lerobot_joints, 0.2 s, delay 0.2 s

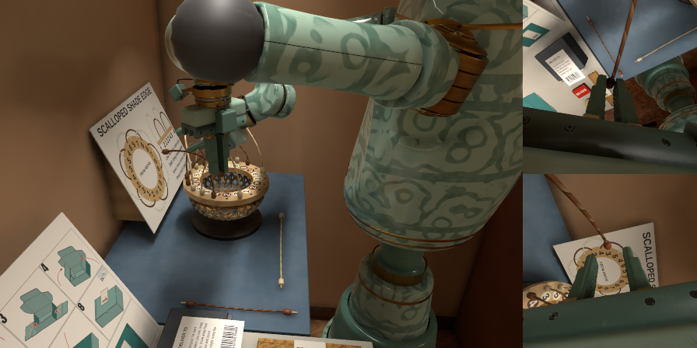R joints 84 4 -104 104 44 -97 42, 490 97 310, 85 25 -47, 46 8 88, 34. L joints 110 47 -112 120 128 -96 68, 372 207 314, -7 4 -100, -51 -86 0, 11. Torso joints 450. Base. Camera 102 841 651, 25 -85 -46, -96 -29 3
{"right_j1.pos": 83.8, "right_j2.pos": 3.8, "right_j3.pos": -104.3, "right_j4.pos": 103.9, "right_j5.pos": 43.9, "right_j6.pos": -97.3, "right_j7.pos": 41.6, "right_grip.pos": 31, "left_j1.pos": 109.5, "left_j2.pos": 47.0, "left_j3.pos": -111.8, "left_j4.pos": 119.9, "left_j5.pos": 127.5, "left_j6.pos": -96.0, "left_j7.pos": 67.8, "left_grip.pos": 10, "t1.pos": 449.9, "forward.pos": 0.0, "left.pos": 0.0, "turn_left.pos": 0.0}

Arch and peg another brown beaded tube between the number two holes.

{"right_j1.pos": 83.3, "right_j2.pos": 1.5, "right_j3.pos": -105.2, "right_j4.pos": 97.1, "right_j5.pos": 42.6, "right_j6.pos": -92.6, "right_j7.pos": 40.4, "right_grip.pos": 31, "left_j1.pos": 109.5, "left_j2.pos": 47.1, "left_j3.pos": -111.8, "left_j4.pos": 119.9, "left_j5.pos": 127.5, "left_j6.pos": -96.0, "left_j7.pos": 67.7, "left_grip.pos": 0, "t1.pos": 449.8, "forward.pos": 0.0, "left.pos": 0.2, "turn_left.pos": 0.0}
